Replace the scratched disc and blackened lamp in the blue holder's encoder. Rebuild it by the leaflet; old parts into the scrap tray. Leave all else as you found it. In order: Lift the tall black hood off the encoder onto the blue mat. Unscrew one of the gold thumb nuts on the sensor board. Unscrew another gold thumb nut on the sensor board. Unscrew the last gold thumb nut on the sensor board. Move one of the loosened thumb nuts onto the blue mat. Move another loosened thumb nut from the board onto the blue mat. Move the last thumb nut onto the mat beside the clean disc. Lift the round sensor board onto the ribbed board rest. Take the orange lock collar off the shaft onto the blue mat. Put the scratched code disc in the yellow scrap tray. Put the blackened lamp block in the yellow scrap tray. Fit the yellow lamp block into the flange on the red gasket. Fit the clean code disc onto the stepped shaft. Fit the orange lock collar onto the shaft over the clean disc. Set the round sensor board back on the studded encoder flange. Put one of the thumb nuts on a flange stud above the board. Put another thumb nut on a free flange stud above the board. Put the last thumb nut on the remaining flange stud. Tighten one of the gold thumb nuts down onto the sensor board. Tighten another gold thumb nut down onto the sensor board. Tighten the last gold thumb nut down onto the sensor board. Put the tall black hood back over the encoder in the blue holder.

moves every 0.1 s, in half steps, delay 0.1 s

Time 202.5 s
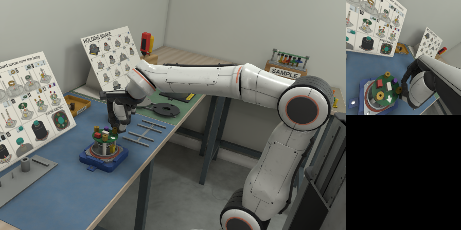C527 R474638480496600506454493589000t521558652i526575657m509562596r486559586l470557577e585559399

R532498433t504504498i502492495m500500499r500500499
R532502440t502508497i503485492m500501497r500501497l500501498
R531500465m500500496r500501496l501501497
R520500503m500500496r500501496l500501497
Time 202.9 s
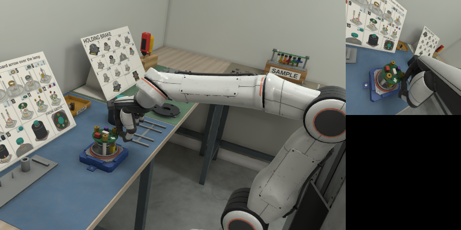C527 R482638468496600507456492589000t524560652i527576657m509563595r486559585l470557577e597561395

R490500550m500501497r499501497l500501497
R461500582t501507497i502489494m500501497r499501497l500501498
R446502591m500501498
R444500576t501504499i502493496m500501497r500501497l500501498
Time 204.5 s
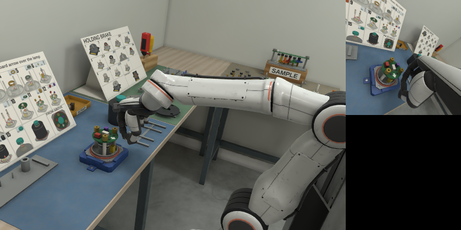C527 R486638467496600507455492589000t525559652i528574656m509563592r486560582l469558574e600563393

R500500500
Rt501504499i501493496m500501497r499501497l500501498
Rt500499500i499498498m500501496r499501497l500501497
R500498500t500498501i499500499m500499500r500501500l501500500
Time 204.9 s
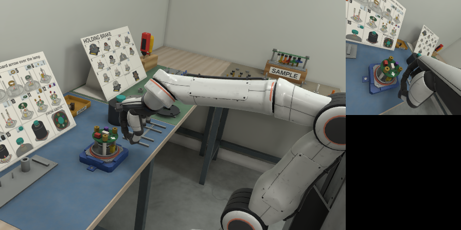C527 R487638468497600506455493589000t525558652i528574657m509564589r486561579l469560572e600563392

R486476503500490500500t500498501m500498505r500499504l501498504
R466446505500476500500m500498507r500498506l501498505
R454448502500462500500m500499506r500498505l501498504
R451476500500452500500l501499503
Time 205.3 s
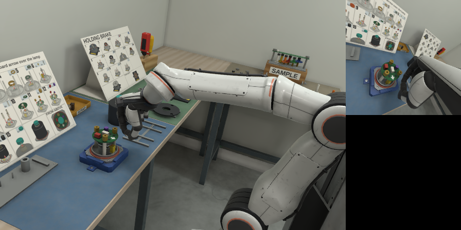C527 R483632468496600506448493585000t525556653i527575657m509563592r486560582l469558574e599562392

R456494499500448500500m500500502r500500502
R467496496501448503500t500503499i501496498m500500502r500500502l501500502
R477496491500450504500t501506498i502492496m499500500r500500499l501500500
R488500485498452503500t501507497i502492495m500500496r500501496l500501497
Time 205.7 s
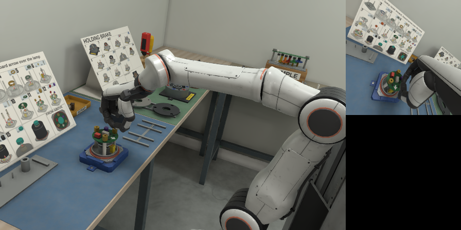C527 R474629467496600505420494559000t525556653i527574657m509562596r486559585l469557577e593561393

R499502478499454502500t500502499i500497498l500501497
R507500474499452502500t500498501i499500500m500500496r500501496l500501497
R518506467498450503500i499501500m500501500r499500500l501500500
R532516459497446501500m500500502r500499502l501500502
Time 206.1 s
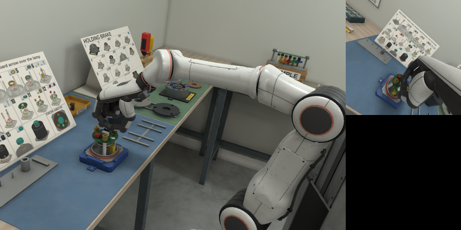C527 R473629463494600503404494526000t524557653i528574656m509562592r486560582l469558574e590560393

R536526461497452501500m500500504r500499503l501499503
R526542474497470501500t500503499i500496498m500499504r500499503
R511544493497486501500t501507497i501492496m500500501r500500501
R501528517t501508496i501492495m500501497r499501497l500501498
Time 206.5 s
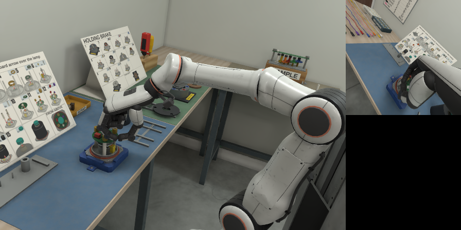C527 R479635455492600501401492494000t524556653i527574656m509562595r486559584l469557577e589560390

R489508526t500502499i500497498m500500496r500501496l500501497
R463500510t500498500i500501500m500500496r500501496l500501497
R439500500m500500499r500500499l501500499
R427502500i500505501m500500502r500500502l501500502
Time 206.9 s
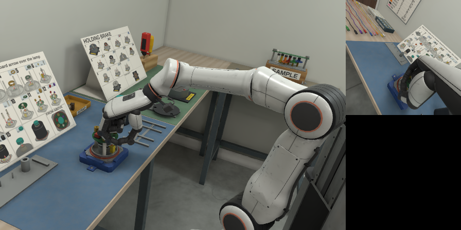C527 R476638456492600500401492490000t524554653i528570655m509562592r486560581l469558574e585559394

R430502495m500500504r500499503l501499503
R431498493t500502500i500499500m500500504r500499504l501499503
R437500492t498510497i501495498r500499502
R464500482t498514495i501491495m500500499r500501499l500500499
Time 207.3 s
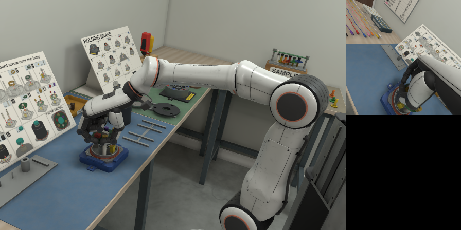C527 R462638455493600499401493492000t528551654i528574656m509563595r486559584l469557576e579558402

R503498483m500501496r500501497l500501497
R555498494m500500496r499501496
R595498507i501493496m500501496r499501497l500501497
R610498516t499508496i501494497m500501497r499501497l500501498
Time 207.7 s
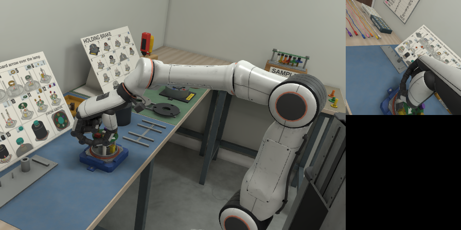C527 R462638453493600500401493492000t527556654i528572655m509563592r486560582l469558574e581558400

R590500522t498503498i499498499m500501496r500501497l500501497
R540500530t498499500i499502501m500501498r500502498l500501498
R493502526m500499502r500500502l501500502
R457502509m500498506r500499504l501499504
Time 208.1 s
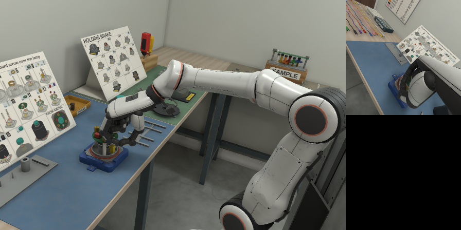C527 R479638457490600500401490492000t526556654i527573656m509564588r486561579l468559571e587560391

R437502496t499502499i499505502m500498506r500498505l501498505
R422504496500502496500t499504499m500499505
R424504498r500499502l501499502
R429500496m500500502
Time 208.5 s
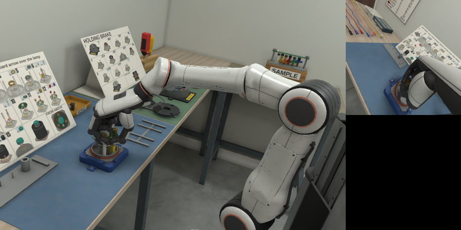C527 R469638456492600500401492491000t525553654i528572655m509562594r486559584l469558576e582559398

R439500493t497508497i500498499r500499502l501500501
R464500482t497512495i501494496m500500499r500500499l501500500
R503498480t497515494i502493495m500501497r500501497l500501498
R555498494t498509496i501496497m500500496r500501496l501501497
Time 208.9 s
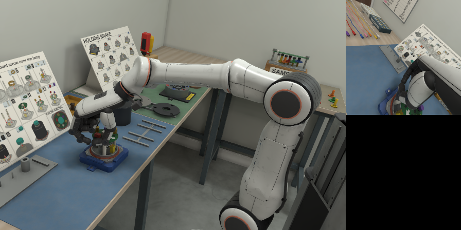C527 R457638453493600500401493492000t528555654i527572655m509562596r486559585l469557577e577558403

R595498507t498502499i499500500m500500496r500501496l500501497
R607498517t498498500i499502501m500501496r500501496l500501497
R589500524t498498500i500502501m500501499r500501500l500501500
R539500531m500500503r500500503l501499502
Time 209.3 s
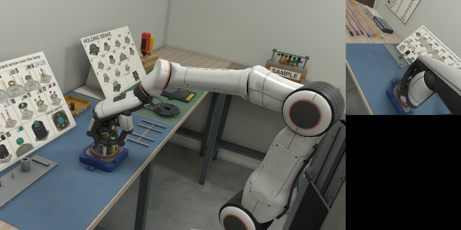C527 R474638454491600500401491492000t526556653i527575655m509563591r486560580l469559573e587560394

R492500528t500503499i501498499m500499505r500499504l501499504
R457500509t501507497i501495497m500500503l501499502
R436502498t500505498i499501500m500501496r499501497l500501497
R424504498t500502500i498509503m500500496r499501496l500501497
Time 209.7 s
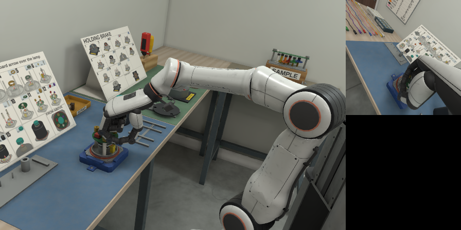C527 R477638457491600499401491490000t525552654i529568653m509563594r486559584l469558576e585559394

R425504496m500500498r500501498l500501499
R429500496t500501500i499502502m500499503r500499502l501499502
R437500499t497510496i501495498m500500504r500499503l501499503
R463500503t497514494i502490495m500500501r500500501l501500501
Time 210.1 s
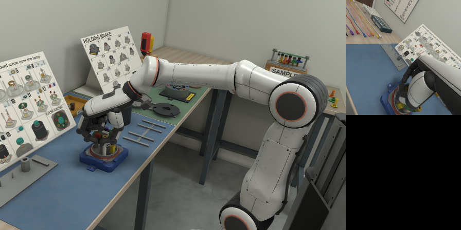C527 R462638455493600499401493492000t529551655i527576656m509563592r486560582l469559574e578558402

Rm500501498r500501498l500501499
Rt495513495i501495498m500501497r500501497l500501497
Rm500501497r500501497
Ri500495498
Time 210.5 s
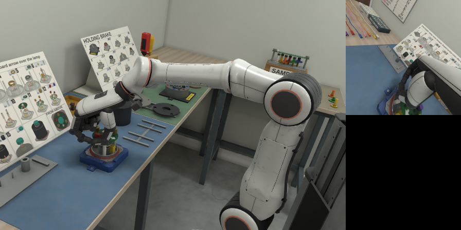C527 R458638455493600500400493493000t531554654i528570653m509563591r486560582l469559574e577558403

Rt495510496i500496498m500501497r499502498l500501498
Rt494505498i499501501m500501496r499501497l500501497
Rt493502499i499503502m500500499r500501499l500501499
R495500497m500499504r500499502l501499503
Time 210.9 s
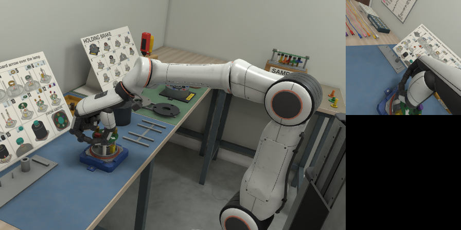C527 R458638455492600500401492494000t531554654i528571654m509565588r485562579l468560571e577558403

R497500482m500498507r500498505l501498505
R533498485t495506498i500498499m500498507r500498505l501498505
R577498501t499509496i501494496m500499503l501499502
R604498515t501509496i502493496m500501498r500501498l501501499
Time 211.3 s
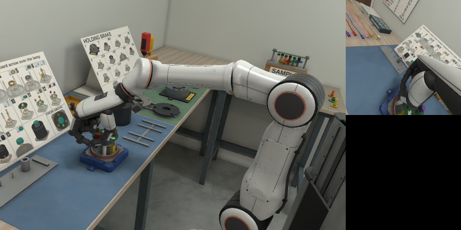C527 R460638453493600500401493493000t525555654i527574656m509562594r486560583l469558575e580558401

R605498520t500503499i501498499m500500496r500501496l500501497
R564500526t500499500i500501500m500500496l500501497
R513502532m499500500r500500499l501500500
R471502520m500500503r500499503l501499503
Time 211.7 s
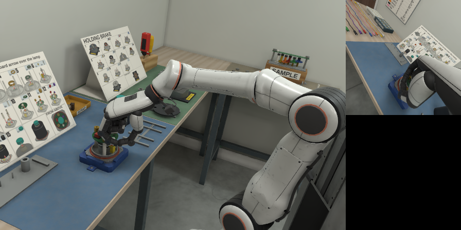C527 R479638457491600500401491492000t525556654i527574656m509562591r486560581l469559573e587560391

R447500502m500500504r500499504
R429502496t500503500i499507503m500500504l501499503
R417506501t500504499i499510503r500499502
R423508499m500500502
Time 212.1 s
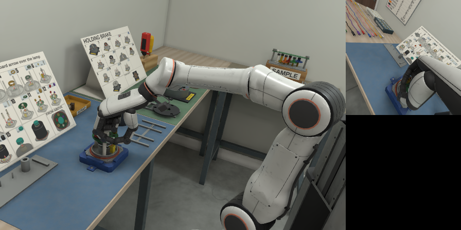C527 R471637456491600500401491491000t525553654i528571654m509562595r486559584l469558576e584559397

R430498495t498505498i500499500l500500501
R449498487t496513496i500494498
R479498477t496516494i501491496m500500498r500501498l500501499
R527498484i501493496m500500496r500501497l501501497
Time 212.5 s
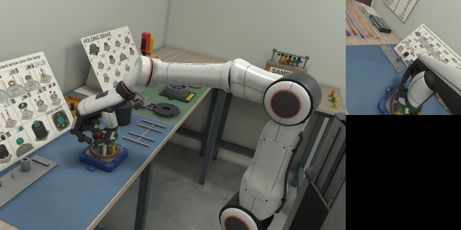C527 R458638454494600499401493492000t529549655i527573655m509562596r486558585l469557577e577558403

R577500501m500500496r500501496
R605498513t500509496i501493497m500501496r499501497l500501497
R605498520t500508496i501494497m500501496r499501497l500501497
R566500527t499503498i500499499m500501496r500501496l500501497
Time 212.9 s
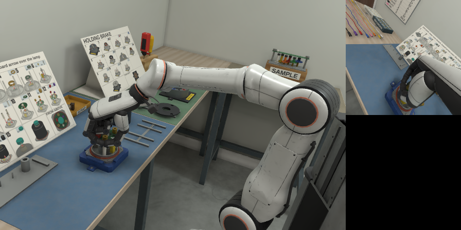C527 R471638454492600500401492492000t526556654i527572655m509563592r486560582l469559574e585559395

R515500533t499500500i500502501r500502498l500501498
R471502520t499499500m500500502r500500502l501499502
R445502501t499500499i500503501m500499505r500499504l501498504
R428502495m500499506r500498505l501498504
